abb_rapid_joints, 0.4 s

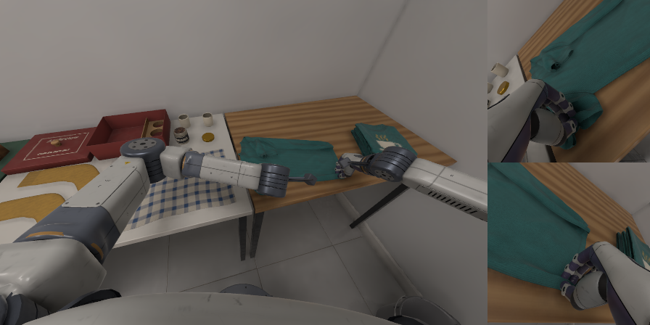R joints 68 74 -83 114 47 -53 55, 540 -342 14, 4 0 -100, 100 -1 4, 0, tips 16 43 121, 21 58 124, 4 58 124, -13 55 122, -27 57 109. L joints 74 11 -93 111 35 -99 101, 468 -54 15, 4 0 -100, -100 -7 -4, 0, tips 16 -43 122, 21 -57 125, 4 -56 123, -12 -54 122, -28 -56 110. Torso joints 627. Base. Head 4 48. Camera 127 6 517, 67 5 -74, 7 -100 0
T_ROB_R: MoveAbsJ [67.7,73.5,-82.6,113.7,46.8,-52.9,54.9], vmax, fine, tool0;
T_ROB_R: g_MoveTo 0.0;
T_ROB_R: Set_thumb [16.5,42.9,121.1];
T_ROB_R: Set_index [20.9,57.8,124.3];
T_ROB_R: Set_middle [3.9,57.7,123.8];
T_ROB_R: Set_ring [-12.6,55.4,121.7];
T_ROB_R: Set_little [-27.3,57.2,109.2];
T_ROB_L: MoveAbsJ [73.6,11.2,-92.9,110.7,34.7,-98.9,101.0], vmax, fine, tool0;
T_ROB_L: g_MoveTo 0.0;
T_ROB_L: Set_thumb [16.0,-43.4,121.6];
T_ROB_L: Set_index [20.6,-57.0,124.6];
T_ROB_L: Set_middle [3.6,-56.3,123.4];
T_ROB_L: Set_ring [-12.4,-54.0,121.6];
T_ROB_L: Set_little [-27.6,-56.4,109.7];
Set_torso [626.6];
Set_base [0.0,0.0,0.0];
Set_head [4.0,48.1];

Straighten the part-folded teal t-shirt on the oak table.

T_ROB_R: MoveAbsJ [68.7,73.6,-81.8,113.9,48.6,-54.2,53.8], vmax, fine, tool0;
T_ROB_R: Set_thumb [16.5,49.7,118.5];
T_ROB_R: Set_index [20.5,52.7,122.6];
T_ROB_R: Set_middle [4.0,56.5,123.3];
T_ROB_R: Set_ring [-12.6,55.3,121.7];
T_ROB_R: Set_little [-27.2,57.8,109.2];
T_ROB_L: MoveAbsJ [75.8,11.9,-90.4,111.5,37.2,-99.0,97.9], vmax, fine, tool0;
T_ROB_L: Set_thumb [16.7,-52.1,118.5];
T_ROB_L: Set_index [20.2,-50.2,122.3];
T_ROB_L: Set_middle [4.6,-54.3,123.4];
T_ROB_L: Set_ring [-12.4,-53.4,121.6];
T_ROB_L: Set_little [-27.6,-55.9,109.7];
